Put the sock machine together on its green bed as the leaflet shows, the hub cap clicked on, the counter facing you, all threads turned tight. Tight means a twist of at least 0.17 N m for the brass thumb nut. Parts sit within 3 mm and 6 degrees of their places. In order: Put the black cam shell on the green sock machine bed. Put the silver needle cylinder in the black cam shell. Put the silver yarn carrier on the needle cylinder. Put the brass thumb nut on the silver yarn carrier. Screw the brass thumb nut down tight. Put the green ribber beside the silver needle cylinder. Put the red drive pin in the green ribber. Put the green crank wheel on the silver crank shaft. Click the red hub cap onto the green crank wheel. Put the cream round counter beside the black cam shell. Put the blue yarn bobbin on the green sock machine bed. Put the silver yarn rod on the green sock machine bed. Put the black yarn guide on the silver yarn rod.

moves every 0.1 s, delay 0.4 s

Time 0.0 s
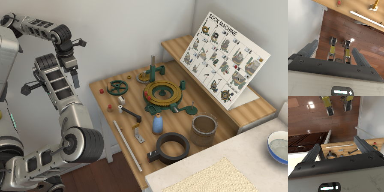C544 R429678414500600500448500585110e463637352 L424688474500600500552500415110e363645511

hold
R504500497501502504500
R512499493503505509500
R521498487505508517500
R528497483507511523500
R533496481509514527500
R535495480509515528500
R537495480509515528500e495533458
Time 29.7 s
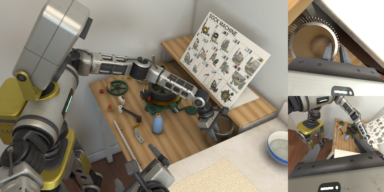C544 R495649345473548583570451552110e444647283 L583746439541587471443500418025e497680482

hold
hold
hold
hold
L493498498
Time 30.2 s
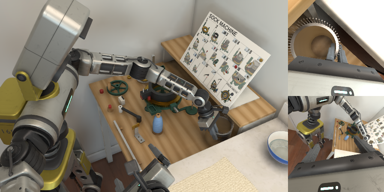C544 R495649346473548583570451552110e444647283 L584746440541587472443500418011e497679482

L486497497
L481495497
L478493496e494491523
L481485498
L485474502502499499500
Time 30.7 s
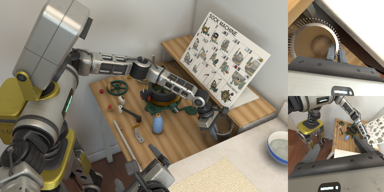C544 R495649345473548583570451552110e444647283 L582746440540587472443500418011e497679484

L487463512504494501500
L487459522506489502500
L486456532508484502500
L484456537509480502500
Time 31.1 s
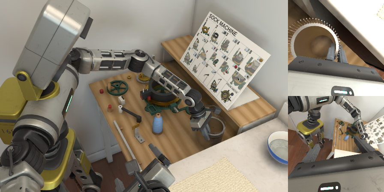C544 R495649346473548583570451552110e444647283 L573744439540587471444498417011e494676493

L482457542508476501500e489475520
L480460545507474500500e486477521
L477463547507472498500e484481521
L474467548506471497500e481486521
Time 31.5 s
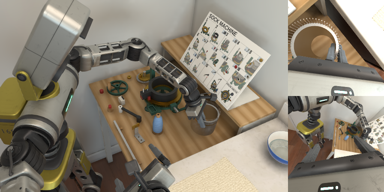C544 R495649346472548583570451552110e444647283 L567729447541590484458503409011e491667503

L471471548504470495500e477490523
L469476549502470494500e473492524
L467485549499471493500e468495525
L468493548497472493500
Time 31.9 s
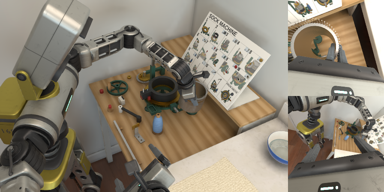C544 R495649346473548583570451552110e444647283 L558713467541591509496512401011e485658512

L473501542495476494500
L480506532495482495500
L488510518498490497500
L495510507500496500500
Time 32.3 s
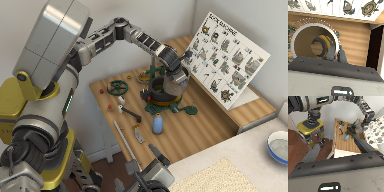C544 R495649346473548583570451552110e444647283 L545704488540587528540510409011e473655524

L498506501
hold
L499498500502500501500
hold
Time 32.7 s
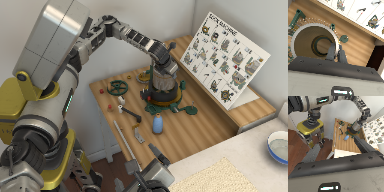C544 R495649346473548583570451552110e444647283 L537708502539587531564499423011e460657531

hold
hold
hold
hold
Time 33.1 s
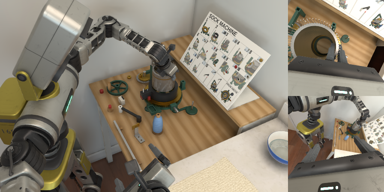C544 R495649346473548583570451552110e444647283 L536710502538587531565499424011e460657531

L499497499502500501500
hold
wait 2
L499500500501500501500
L500504501500500502500
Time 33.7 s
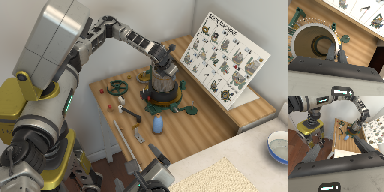C544 R495649346473548583570451552110e444647283 L536710502538587532565500424011e460657531

L500506501
L499505500
L499502499
hold
hold
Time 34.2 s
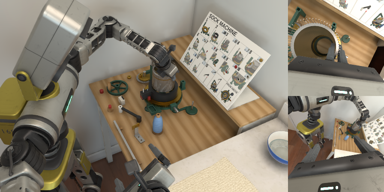C544 R495649346473548583570451552110e444647283 L537711502537587532565500424011e461658531

hold
L499504500
L499512500
L499516500
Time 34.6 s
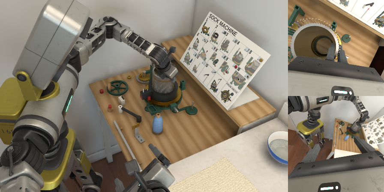C544 R495649346473548583570451552110e444647283 L537714502537588531565500424011e461658531

L499515499
L498515499
L499514500
L499511500
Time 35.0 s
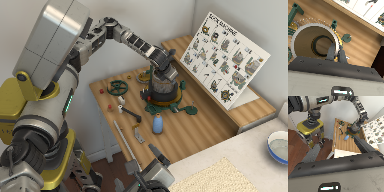C544 R495649346473548583570451552110e444647283 L537718503537588531565500424011e461659531

L499507500
hold
hold
L499498499
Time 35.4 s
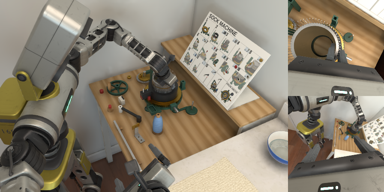C544 R495649346473548583570451552110e444647283 L537725503537588531565500424011e462661530

hold
L500500500500500500511
hold
L499501500
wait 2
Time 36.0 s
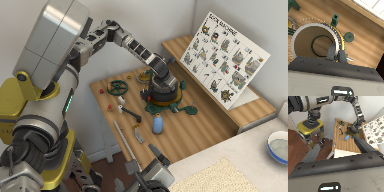C544 R495649346473548583570451552110e444647283 L537727503537587532565500424011e462662530

hold
L497490498
L496478496
L494472495
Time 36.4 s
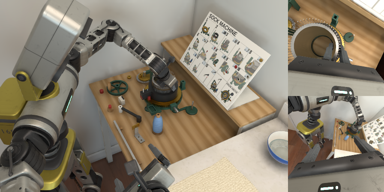C544 R495649346473548583570451552110e444647283 L537727503537587531565500424022e462662530

L494471494e497490502
L495472492500502501500
L495475488499506503500
L495481478498513507500
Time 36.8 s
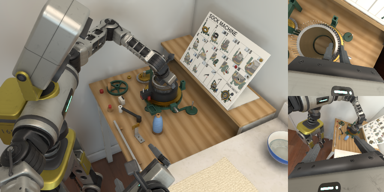C544 R495649345473548583570451552110e444647283 L535721501537587531565500424022e461661530

L495486467497521510534
L493490458496527511500
L489493454495529511500
Re499500500 L486496452494530509500e511495494
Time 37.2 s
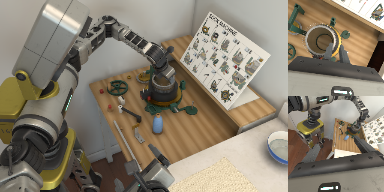C544 R495649346473548583570451552110e444647283 L533709497536589528559501420022e460657531

L483500451494531507500e509497496
L480503451493531505500e509500494
L478507451493531504500e510502494
L477510452493532503500
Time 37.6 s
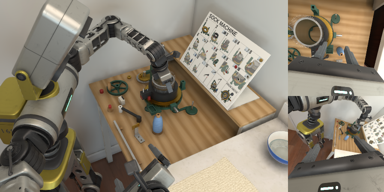C544 R495649345473548583570451552110e444647283 L528705478529595509522503402056e465656529

L475513453493532502500
L474518455493531501500
L473523458493531501500
L474529461492531500500
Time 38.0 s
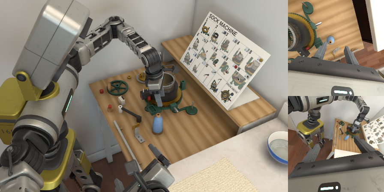C544 R495649345473548583570451552110e444647283 L519707457521597488474494404056e470655526

L475534465492531499500e510518491
L478538472492528498500e508519490
L483538478492523497500e505519492
L488531485494517497500
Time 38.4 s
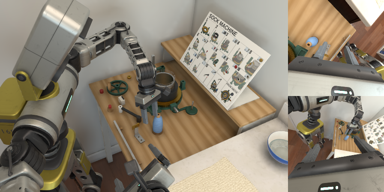C544 R495649345473548583570451552110e444647283 L507716438509595471433484428056e475660522

L493521492496511498500
L496511497498505499500
hold
L500500500
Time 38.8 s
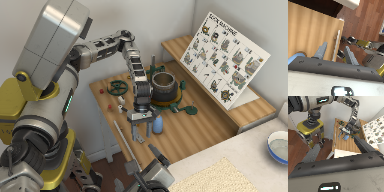C544 R495649345473548583570451552110e444647283 L498732426498591459410480462056e479668517

hold
hold
hold
L501500500
hold
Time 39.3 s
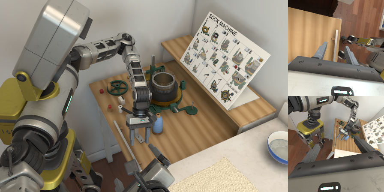C544 R495649345473548583570451552110e444647283 L496736425496590457407480469056e479671516

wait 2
B500500504
B500500517
B500500534
R501500502 L500500502 B500500549
B500500559
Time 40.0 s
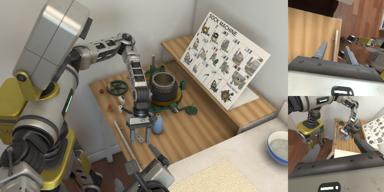C544 R495649345473548583570451552110e444647283 L497736425496590457407480468056e479671516

L500500501 B500500565
B500500565
B500500560
B500500549
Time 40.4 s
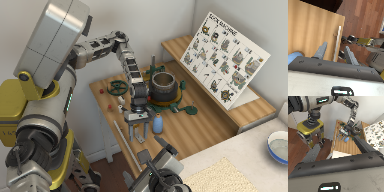C544 R501649354465548580565451558110e456647287 L495736433500590456411480460056e469671522

B500500535
L500500499 B500500518
R500500499
R500500498
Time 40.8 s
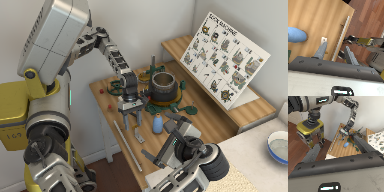C544 R510649372450548572553451569110e479647298 L489736449508590457420480443056e446671531

hold
hold
L500500501501500500500
L503498504505501501500
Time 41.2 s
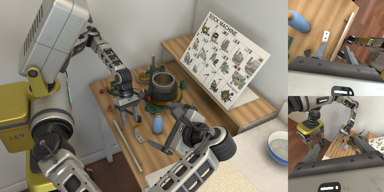C544 R512649379445548568548451573110e486647303 L486736454511590458424480438056e437671533

L505497507509502502500
L507498508515504503500
L507501509519506503500
L507507509520507504500
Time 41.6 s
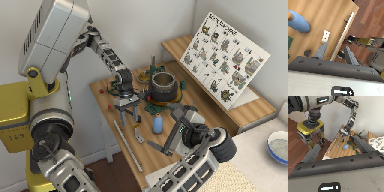C544 R512649378445548568548451573110e486647302 L486736454511590458424481438056e438671533

L507513508518506504500
L506514505514504503500
L504511502510503503500
L502506500
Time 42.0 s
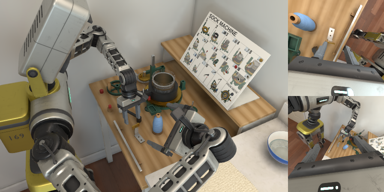C544 R512649378445548568548451573110e486647302 L489736457506597477421491440056e447669529

L501502500
hold
hold
hold
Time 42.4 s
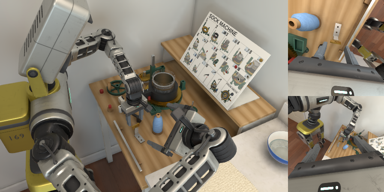C544 R512649378445548568548451573110e486647302 L491741459500600499417500444056e457669521

hold
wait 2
L500501499
hold
hold
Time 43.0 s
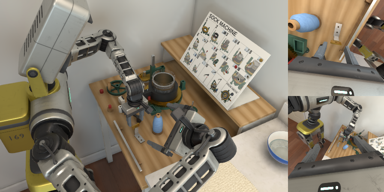C544 R512649378445548568548451573110e486647302 L491741459500600500417500445056e458669521

hold
L500507500
L500515500
L499517501500499500500
L500515501
L500514500e502504497
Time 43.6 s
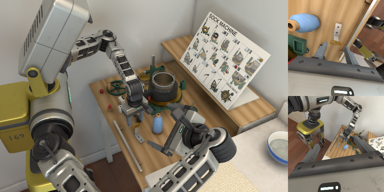C544 R512649378445548568548451573110e486647302 L491742459500600500417500445056e458669521

L500512500
L500507500
hold
hold
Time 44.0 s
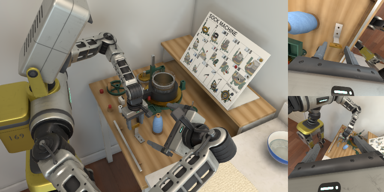C544 R512649378445548568548451573110e486647302 L491748459500600500417500444056e458673520

L500500500500500500460
L500500500500500500460
L500500500500500500461
hold
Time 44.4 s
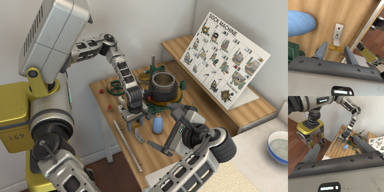C544 R512649378445548569548451573110e486647302 L491752459500600500417500444056e458674519

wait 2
L500489501500501500500
L501478504500504500500
L505472513500513500500
L509471523500523500500
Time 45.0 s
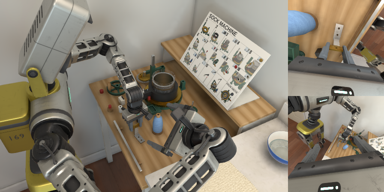C544 R512649378445548568548451573110e486647302 L491752459500600500417500444039e458674519

L511467528500530499500
L512464529500533499500
L512462528500534500500
L512461527500534501500e489477509
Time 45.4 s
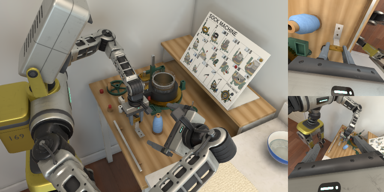C544 R512649378445548569548451573110e486647302 L493742463500600500410500456039e457669522

L511461528500534501500
L510461530500534500500
L509464532500534500500
L508467533500534501500
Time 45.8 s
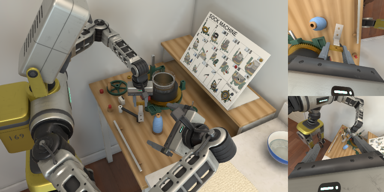C544 R512649378445548569548451573110e486647302 L498726476500600499400500505039e450660528

L506473536500535501500
L505479538500534500500
L503487536500529499500
L502494530500524498500e490497504
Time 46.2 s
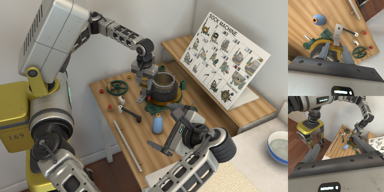C544 R512649378445548569548451573110e486647302 L503710489499600499415500553039e445652531

L501504518500515499500
L501511507
L500509501
L500503500
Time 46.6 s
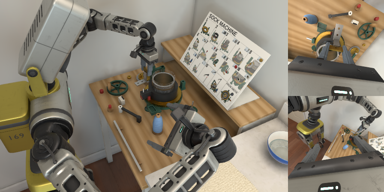C544 R512649378445548569548451573110e486647302 L505702505499600500448500586039e440650534

hold
L500500500500501500500
hold
hold
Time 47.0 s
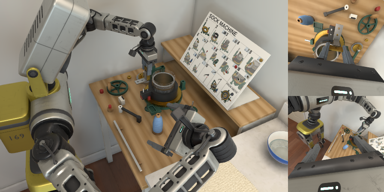C544 R512649378445548569548451573110e486647302 L505705508500600500456500590039e438651534

hold
L507506496
L514512492
L516514491501500500500
L514512492
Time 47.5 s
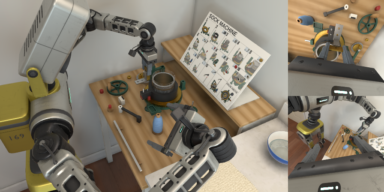C544 R512649378445548568548451573110e486647302 L505705508500600500457500590039e438651534

L508509495
L502505499
L500504500
L500504500
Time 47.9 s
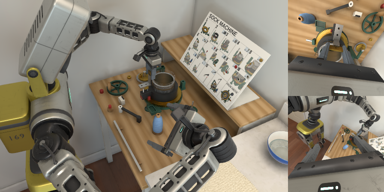C544 R512649378445548568548451573110e486647302 L511710505500600500457499590039e443652532

hold
hold
hold
hold
